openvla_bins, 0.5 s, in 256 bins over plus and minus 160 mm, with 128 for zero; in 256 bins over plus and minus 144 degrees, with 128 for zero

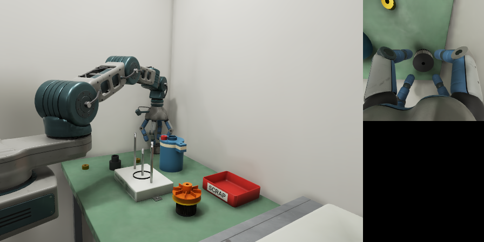R -121 86 1159, -4 98 19, 16 -18 97, 74, tips 0 -47 158, 46 0 157, 0 46 158, -47 0 157. Base. Camera 375, 5 -98 -19

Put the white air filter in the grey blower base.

128 152 133 128 128 128 104 128 134 127 124 128 127 128 122 127 132 128 127 128 128 128
